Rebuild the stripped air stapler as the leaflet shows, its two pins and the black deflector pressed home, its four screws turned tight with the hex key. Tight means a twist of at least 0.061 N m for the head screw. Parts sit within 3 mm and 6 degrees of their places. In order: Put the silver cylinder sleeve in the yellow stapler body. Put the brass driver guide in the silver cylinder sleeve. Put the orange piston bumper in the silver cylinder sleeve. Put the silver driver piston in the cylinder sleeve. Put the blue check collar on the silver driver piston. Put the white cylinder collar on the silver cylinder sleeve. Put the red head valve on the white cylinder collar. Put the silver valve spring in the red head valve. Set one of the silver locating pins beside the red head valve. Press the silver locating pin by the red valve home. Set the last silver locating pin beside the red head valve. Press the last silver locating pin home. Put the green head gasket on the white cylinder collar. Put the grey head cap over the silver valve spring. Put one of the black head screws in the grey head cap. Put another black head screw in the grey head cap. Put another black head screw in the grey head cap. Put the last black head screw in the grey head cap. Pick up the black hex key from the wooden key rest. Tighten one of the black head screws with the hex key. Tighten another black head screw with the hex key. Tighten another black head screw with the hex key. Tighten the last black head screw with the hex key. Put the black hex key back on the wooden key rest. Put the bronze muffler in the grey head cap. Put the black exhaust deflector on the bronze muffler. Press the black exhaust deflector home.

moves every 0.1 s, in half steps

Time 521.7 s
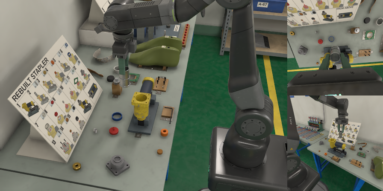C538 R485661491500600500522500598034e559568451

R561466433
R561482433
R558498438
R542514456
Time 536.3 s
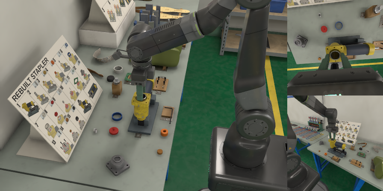C538 R499678475500600500521500598037e568565445

R511468495
R533476485
R556496474500500500510
R568524467
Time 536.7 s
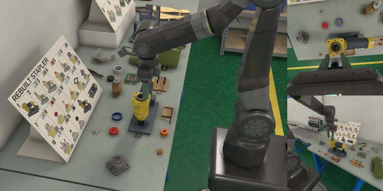C538 R506674472500600500521500598037e577563443

R569550469
R558572473
R545584480
R530590487
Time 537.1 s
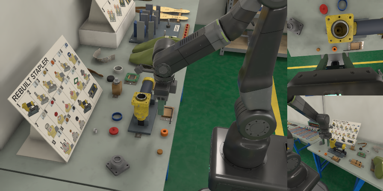C538 R518686466500600500521500598047e578563442

R519588492
R509572496
R503550497
R502526500
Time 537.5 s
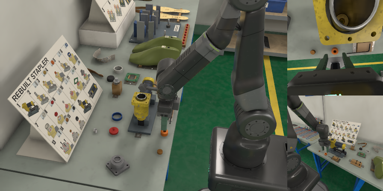C538 R522705465500600500521500598047e563566444

hold
hold
hold
R500516500
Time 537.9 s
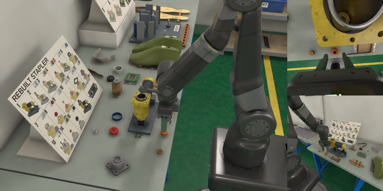C538 R522706465500600500521500598047e562566444

R498532500
R498536498
R500530500
R500518500
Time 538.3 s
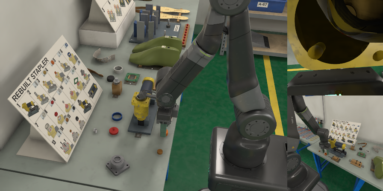C538 R521712465500600500521500598047e553570445

hold
hold
R502498500500502500479
hold
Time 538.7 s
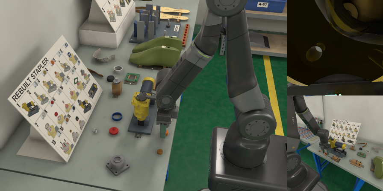C538 R521714465500600500521500598047e552570445

hold
hold
hold
hold
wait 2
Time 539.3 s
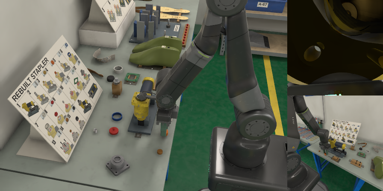C538 R521714465500600500521500598028e552570445

R508486498
R518470496
R534450495
R546434494
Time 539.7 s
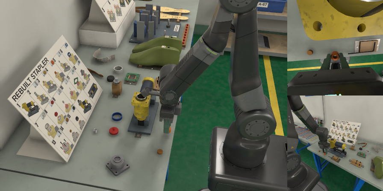C538 R525707464500600500521500598028e562566444

R535414501
R512400508
R485398516
R460404521
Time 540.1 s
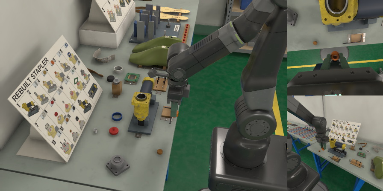C538 R528687466500600500521500598028e589562441

R436416526500500500500
R420432530
R408458530
R406482529
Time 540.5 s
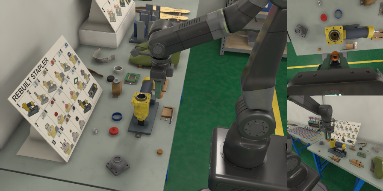C538 R515672471500600500522500598028e584563442

R423502521
R446512514
R473510506
R492502502
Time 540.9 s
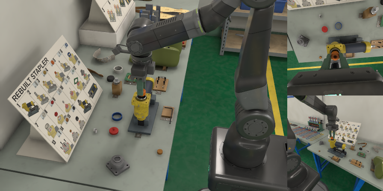C538 R499673475500600500521500598028e571564445

hold
hold
R502500500
hold
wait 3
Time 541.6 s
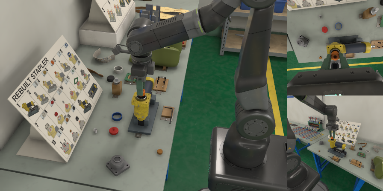C538 R499673475500600500521500598028e571564445

R502504500
R500510500
R500512500
R500510500
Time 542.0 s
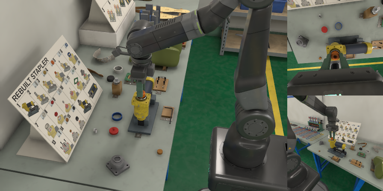C538 R499675475500600500521500598028e570565445

R502512500
R502516500
hold
hold
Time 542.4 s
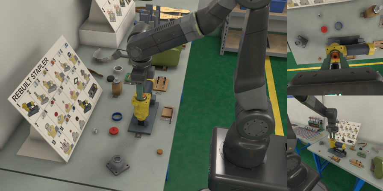C538 R499678475500600500521500598028e568565445

hold
R502500500500500500509
hold
hold
hold
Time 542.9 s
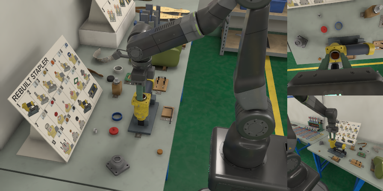C538 R499678475500600500521500598037e568565445

hold
hold
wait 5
R499478504
R495460513
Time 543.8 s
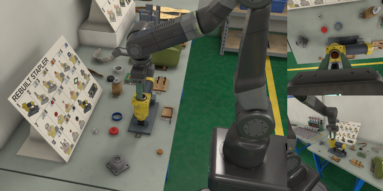C538 R499676476500600500521500598037e569565445

R482464541
R466478569500500500494
R456496587
R453510596
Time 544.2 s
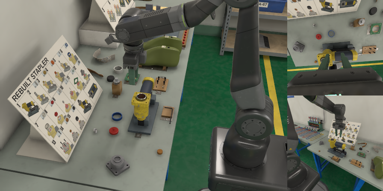C538 R491671492500600500521500598037e563567450

R452518599
R453524596
R455532594
R457538593
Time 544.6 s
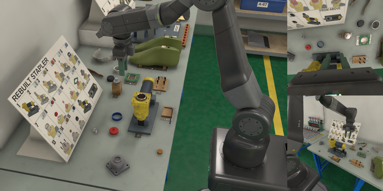C538 R480678513500600499521501598031e547574462

R458546587
R462550578
R473550555
R486542530
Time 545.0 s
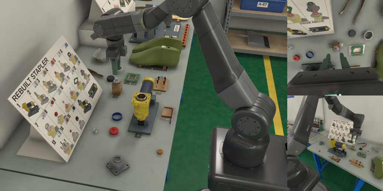C538 R473689529500600499522501598031e534585474

R494522510
R500506500
hold
R502498498
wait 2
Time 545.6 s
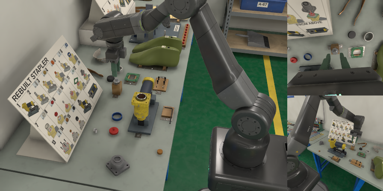C538 R472691529500600500522500598031e532586475

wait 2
R501496496
hold
R502498498
hold
R502510498
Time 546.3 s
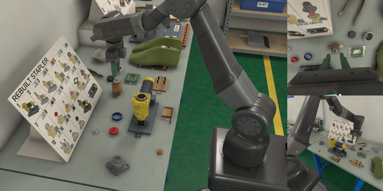C538 R472691529500600500522500598031e533586475

R500528498
R500538498
R500538498
R500526498
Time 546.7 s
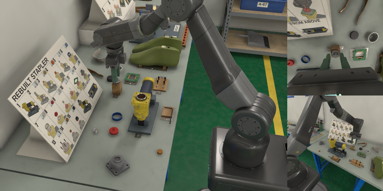C538 R472698529500600500522500598031e530589477

R502510498
hold
hold
R502498498500498500479
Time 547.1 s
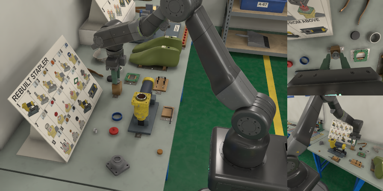C538 R472700529500600500521500598031e529589477

hold
hold
hold
hold
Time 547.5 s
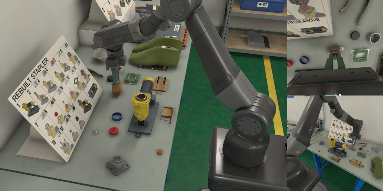C538 R472699529500600500521500598012e529589477

hold
hold
R502498498500500500497
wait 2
R502478498
R502456498
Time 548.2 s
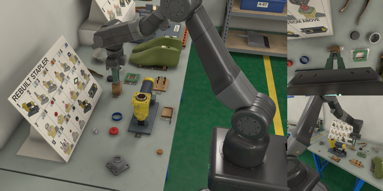C538 R472698529500600500521500598012e530589477

R502442498
R502440498
R505438493
R509436484
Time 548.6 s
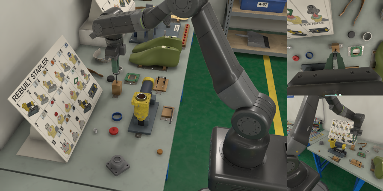C538 R472687529500600500521500598012e534584474

R520434459
R533432435
R540436422
R543444415
